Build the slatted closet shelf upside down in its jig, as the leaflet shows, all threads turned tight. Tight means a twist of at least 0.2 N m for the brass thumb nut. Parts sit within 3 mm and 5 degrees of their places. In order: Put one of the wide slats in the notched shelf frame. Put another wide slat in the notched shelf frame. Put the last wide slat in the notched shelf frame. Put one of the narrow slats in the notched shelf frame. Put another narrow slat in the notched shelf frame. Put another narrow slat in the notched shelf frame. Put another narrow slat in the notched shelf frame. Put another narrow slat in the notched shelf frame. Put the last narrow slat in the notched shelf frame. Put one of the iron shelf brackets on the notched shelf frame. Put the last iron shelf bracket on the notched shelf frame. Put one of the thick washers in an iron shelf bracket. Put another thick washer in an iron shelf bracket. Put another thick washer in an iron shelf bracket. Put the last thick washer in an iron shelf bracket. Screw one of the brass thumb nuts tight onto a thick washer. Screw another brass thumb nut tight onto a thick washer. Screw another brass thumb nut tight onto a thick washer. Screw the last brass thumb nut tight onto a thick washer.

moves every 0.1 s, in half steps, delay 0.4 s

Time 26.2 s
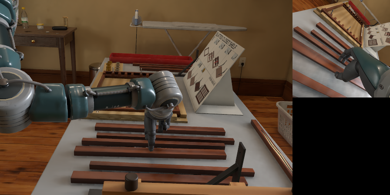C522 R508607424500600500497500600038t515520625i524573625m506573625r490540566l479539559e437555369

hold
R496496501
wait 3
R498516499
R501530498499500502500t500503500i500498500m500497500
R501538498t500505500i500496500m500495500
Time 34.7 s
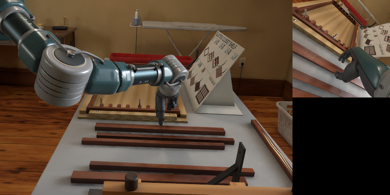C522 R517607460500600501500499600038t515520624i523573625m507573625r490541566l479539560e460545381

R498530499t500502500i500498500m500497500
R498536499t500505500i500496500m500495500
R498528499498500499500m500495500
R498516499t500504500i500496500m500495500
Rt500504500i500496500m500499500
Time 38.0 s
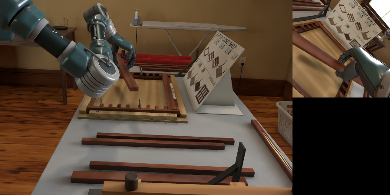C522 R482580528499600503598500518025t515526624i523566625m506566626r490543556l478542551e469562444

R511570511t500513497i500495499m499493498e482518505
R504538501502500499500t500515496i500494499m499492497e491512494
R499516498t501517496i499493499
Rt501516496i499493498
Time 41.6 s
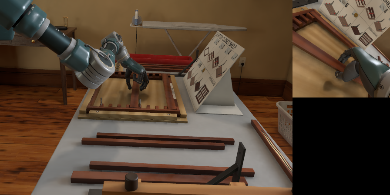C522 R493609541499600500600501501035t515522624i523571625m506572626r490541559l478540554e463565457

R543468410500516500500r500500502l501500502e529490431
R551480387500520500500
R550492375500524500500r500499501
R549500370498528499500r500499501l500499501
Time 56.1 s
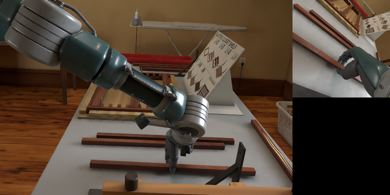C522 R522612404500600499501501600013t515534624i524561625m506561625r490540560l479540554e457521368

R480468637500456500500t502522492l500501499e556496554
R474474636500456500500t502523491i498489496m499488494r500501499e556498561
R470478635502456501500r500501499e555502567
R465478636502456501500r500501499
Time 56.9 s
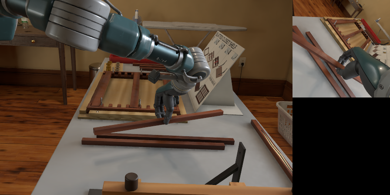C522 R516596449500600500452500588013t515534624i523561625m507561625r490542556l478542551e473518385

R444488630502458501500e536506605
R440490629502458501500e531504614
R437490628500458500500e523506620
R433494627500458500500e514512624
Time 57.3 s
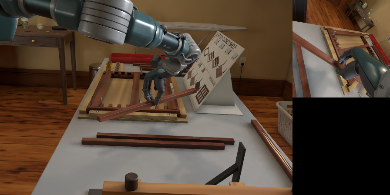C522 R508593476500600500428500570013t515534624i523561625m507561625r490543556l478542551e482519403

R429498624502458501500e504512623
R424502620502460499500e495514625
R421508617501462498500e484516628
R418514612501462498500e474520634
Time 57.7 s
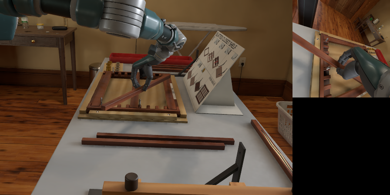C522 R496592501499600500411500545013t515534624i523561625m507561625r490543556l478542551e487520427

R418526606500464500500e461526628
R427536588502470501500
R447544558500480500500
R472538528501490498500e472540542
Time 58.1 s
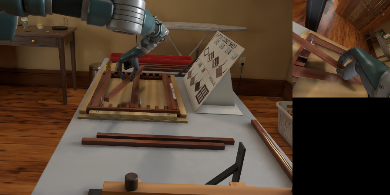C522 R483592522500600500402499522013t515534624i523561625m507561625r490543556l478542551e486522446

R490522508
hold
hold
R498500499
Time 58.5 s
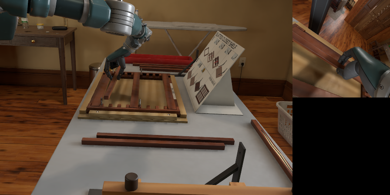C522 R468600541499600500400499500013t515534624i523561625m507561625r490543556l478542551e477530469

hold
hold
hold
R492504500502498501500
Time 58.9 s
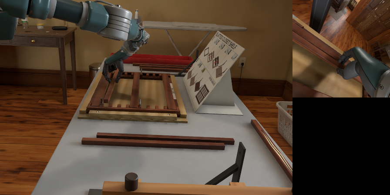C522 R468602541500600501400500500013t515534624i523561625m507561625r490543556l478542551e476531469

R485510500504496501500
R488514499e494524498
R494514498t501523491i499490497e492526498
R498510493500498500500e495522497
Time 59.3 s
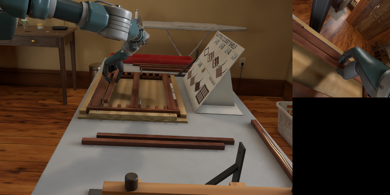C522 R468602541500600501400500500013t515534624i523561625m507561625r490543556l478542551e476531469

R498506491t500518494i499492498m499491496e499514498
R498508493498500499500t500506498i499497499m499497499e497510503
R496512499494500500500t500499500i499500500m500501500e489506511
Rt500499500i500501500e490506516
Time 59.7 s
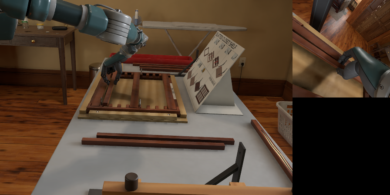C522 R466605541499600502400499498013t515534624i523561625m507561625r490543556l478542551e475535468

R498502501498500499500t500499500i500502500m501502500
Rt500499500i500503500m500503500
hold
Ri500500499m500503500
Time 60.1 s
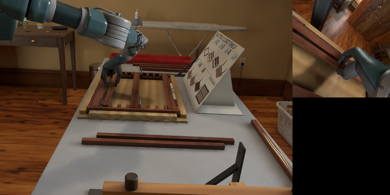C522 R466607540499600500400499497016t515531624i523562625m507561625r490543556l478542551e474537469

Ri500499500
hold
Ri500499500
R496500499m500503502
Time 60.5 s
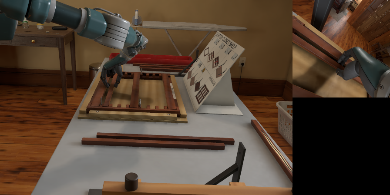C522 R466607540499600500400499498019t515530624i523564625m507564624r490543556l478542551e474537469

R496502499
hold
Rm501503501
Rm501504501
hold
R496502499
R497492497t500499500i500501500m501505502
R497474495
R506460477500510500500m500505501
R522458442500526500500t500499500i500501500m499501500r500499502l500499501
R538468405500542500500t500498500i500502500m499499499r500497503l501497503e549482366
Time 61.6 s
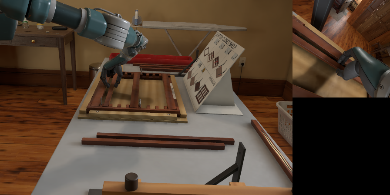C522 R466607540499600500400499498018t515530624i523563625m507563624r490543556l478542551e474537469

R549478381500550500500m499498499r500498506l500499504e541482341
R551490371500554500500i500502501r500499504l500499503e523486330
R550498368499556502500l501499505e504492331
R549502370499558502500r500500502e487492339
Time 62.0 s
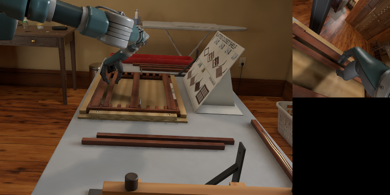C522 R468601536499600500400499505022t515529624i523564625m508569626r490542556l478542551e479535460

R551504371498558499500r500500502l501500504e474492350
R551508371498556499500r500500502l500500502e463488360
R551510371498556499500r500500502e454486370
R551510371500556500500r500500502e445486380
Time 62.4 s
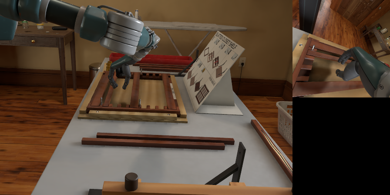C522 R480598507499600501411499545024t515528624i523567626m507567625r490540562l479539557e484531419

R551510371500556500500r500500502e440482391
R551512373500554500500e439482405
R551514373498554499500e436482414
R550516375498554499500e439484428
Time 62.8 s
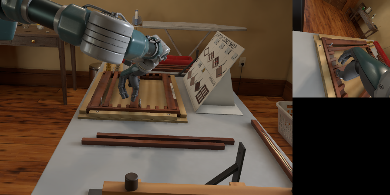C522 R491600481499600500435500576024t515528624i523567626m507567625r490540565l479539559e475528392

R548518374498554499500e444482439
R541518393498546499500
R530518421501534498500
R516514457500520500500
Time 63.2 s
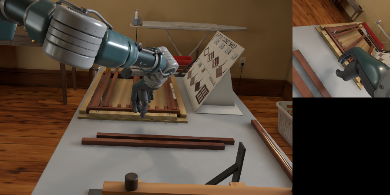C522 R502602456499600500469499595024t515528624i523567626m507567625r490540566l479539560e463525374

R507506481
R501500498498502499500
hold
hold
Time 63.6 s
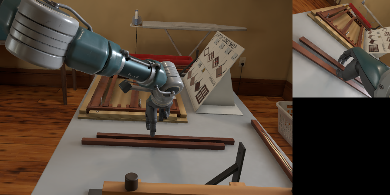C522 R509606437499600500496500600024t515528624i523567626m507567625r490540566l479539560e456523368

hold
hold
R497498503
R499498504
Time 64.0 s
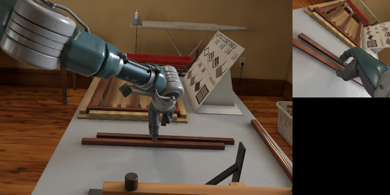C522 R511607435499600500499500600024t515528624i523567626m507567625r490540566l479539560e455523367

hold
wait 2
R496514501
R496528501502502499500t500501501i501497500m500498501
R496534501t500504501i501495500m500496501
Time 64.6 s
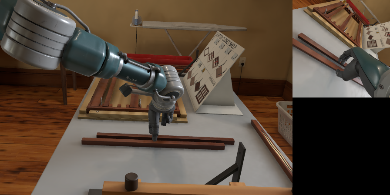C522 R511607435499600500499500600024t515528624i523567626m507567625r490540566l479539560e456523367

R498528501i500494500m500495500
R497516503t500506500i500495500m500494500
Rt501510497i499495498m500496498r500500499l500500499
Rt502519493i499492497m499494497r500500497l501500497
Rt502519493m499494497
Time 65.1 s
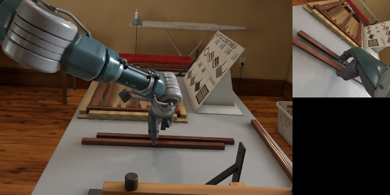C522 R511612435500600501500499600019t515530625i524563626m507564626r490540566l479539560e456525368

Rt502519493i498492497r500500497l501501497
Rt502522492i498490497m500492497r500500497l501500497
Rt502523491i498489496m500491496r500500497l500500498
R498490501r500500497l500500498
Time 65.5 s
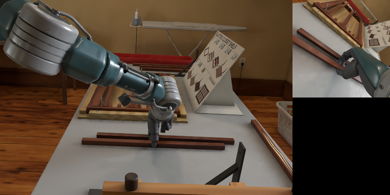C522 R511613435500600501500499600014t515532624i524560625m506560624r490540565l479539558e456526368

R496470501r500501497l500500498
R491440516498506499500
R483414541500516500500t502521492r500501498l500501498
R474410572500528500500
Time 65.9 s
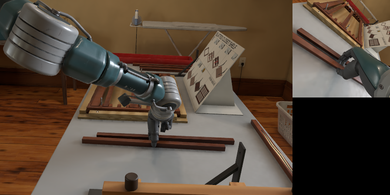C522 R511613435500600501500499600013t515533624i524560625m507560624r490540560l479539555e456525368

R469430591500538500500t502520493i498490497m499491497r499501499e504474499
R467452601500542500500
R464468602502542501500t502519494m499492497r500501499l500501499
R462478602504542501500t502517494i499490496r500501499
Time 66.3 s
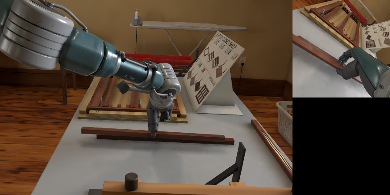C522 R509601440500600501507499600013t515533624i524560625m507561624r490541557l479540552e454520365

R462484602504544501500t502516495i499491497r500501499
R463488608502546501500t502515495i499492497m500493497r500501499
R463492614499550502500
R460494626502554501500t501515495
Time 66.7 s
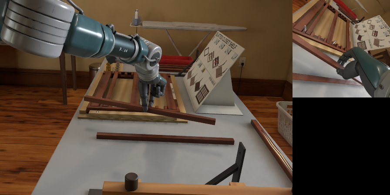C522 R502592459500600501534500594013t515533624i523561626m506561625r490542556l478541551e458519369

R456496633502558501500
R452502640502560501500
R454506641502560501500t502516495
R454510641502560501500e529566690
